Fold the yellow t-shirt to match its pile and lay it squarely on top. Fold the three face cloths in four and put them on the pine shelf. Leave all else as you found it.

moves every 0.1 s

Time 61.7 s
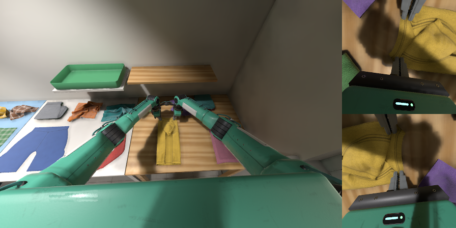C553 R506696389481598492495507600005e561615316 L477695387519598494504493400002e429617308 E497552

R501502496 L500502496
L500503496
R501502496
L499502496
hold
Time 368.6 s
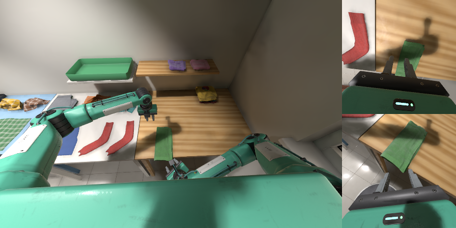C552 R498680296471574561574477563053e597623298 L464657359503600501600497505030e384592308 E497552

R495502496510494488504e476506507 L477492495500500498500
R495503496510495488500e476507504 L477492494500500498500
R495503497511495488500e476506504 L478491493500500498500
R495504497511494488500 L478492492500500498500
R495505497510494488503 L478493492500500498500
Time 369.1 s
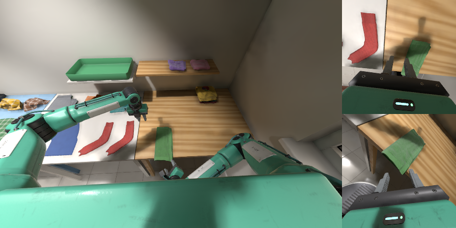C552 R495682294480565573557447563060e584627301 L450653356507600501600493505030e373589300 E497552

R495506497510494488500e483510495 L478493492500500498500
R495506497511494489500e488513489 L478493491500500498500
R495506496511495489500e490514486 L478493490500500498500
R495507497510495488504e491514484 L477493490500500498500
R495508497510494488500e493513484 L477494490500500498500
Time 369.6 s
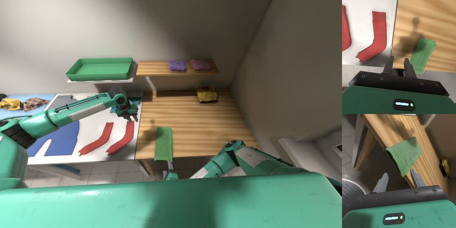C552 R492686293486554583536425556064e577634295 L438649351511599501599489505030e362586291 E497552

R495508498511494488500e493513485 L477495491500500498500
R495508498511494488500e493512485 L478495490500500498500
R495509498510494489504e494511485 L478496489
R495510498510494489500e495510484 L477496489500500498500
R495510498510494489500e495510484 L477497489500500498500
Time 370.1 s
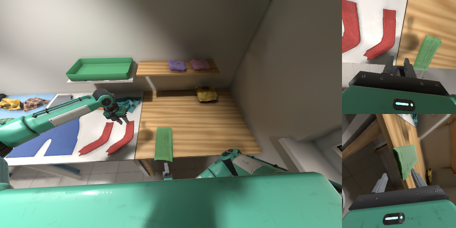C552 R489691292486541590512410542068e574640286 L425647346515599501599485505030e353582280 E497552

R495510498510495489500e496510484 L478497490500500498500
R496509498509495490500e497509485 L481498490
R497507499507496493500e498506488 L486499492500500499500
R498505499504497495503e499504491 L491499494
R500503499502499497500 L496499497
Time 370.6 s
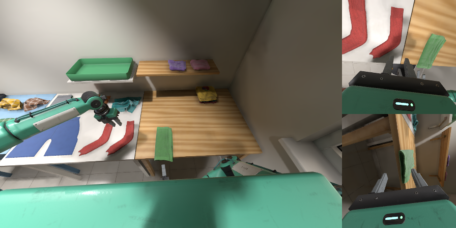C552 R487696292485531594495405531071e572644279 L417647343517598501598483505030e348579272 E497552

hold
L501499499
R500499500
hold
hold
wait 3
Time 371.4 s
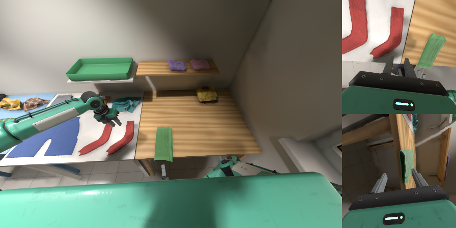C552 R487696292485531594495405531071e572645279 L416647342517598501598483505030e348579271 E497552

R503500499 L503499499
R504500499
hold
hold
hold
R500499504
